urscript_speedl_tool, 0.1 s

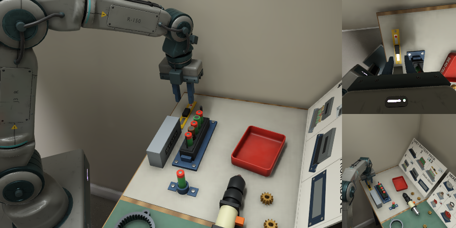R -27 531 710, 1 100 -1, 92 -1 -38, 30. Camera 604, -8 63 77, 99 13 0

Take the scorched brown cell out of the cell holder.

speedl(in_tool([-0.172, 0.094, -0.093, -0.01, 0.02, 0.00]), a=5)
rq_move(178)
